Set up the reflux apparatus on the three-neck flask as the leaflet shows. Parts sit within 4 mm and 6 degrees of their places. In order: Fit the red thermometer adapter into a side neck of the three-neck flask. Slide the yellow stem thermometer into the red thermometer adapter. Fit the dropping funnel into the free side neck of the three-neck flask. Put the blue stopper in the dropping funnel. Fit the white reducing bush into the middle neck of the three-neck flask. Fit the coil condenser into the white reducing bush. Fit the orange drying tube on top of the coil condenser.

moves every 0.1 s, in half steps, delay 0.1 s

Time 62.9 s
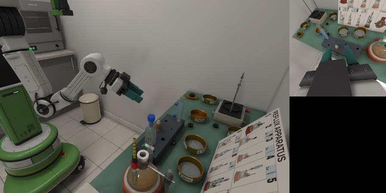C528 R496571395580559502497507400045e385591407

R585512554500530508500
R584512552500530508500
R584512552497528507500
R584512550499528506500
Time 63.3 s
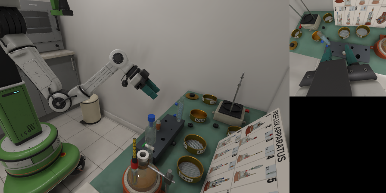C528 R514574408575564484474505404045e402584408

R582512550500530508500
R580512549500528508500
R575510546500526508500
R565508539499522506500
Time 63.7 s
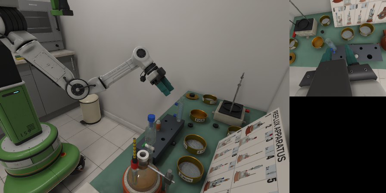C528 R534577420565568466452502412045e421572414

R545506527501516504500
R528506515503510504500
R516504507
R507500505500502502500
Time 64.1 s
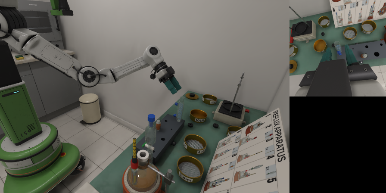C528 R542578426558570459443500418045e432560422

hold
R500500500
hold
hold
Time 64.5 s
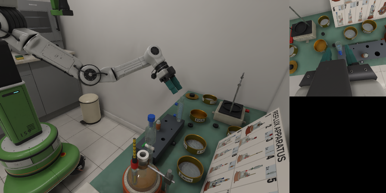C528 R543578427558571459442500418045e433558423

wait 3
R500500498
hold
hold
R505508495
R514518489
R523528481
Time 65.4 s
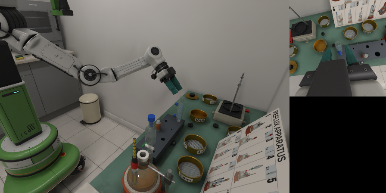C528 R543579426558571459442500418045e433558423

R526532478500500498500
R525532481
R519524486500500500460
R512514491502500500460
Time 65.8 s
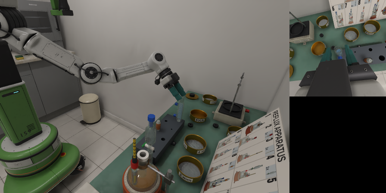C528 R549586422558570459442500419045e435556423

R505508495502500500460
hold
hold
R500498500498500500462
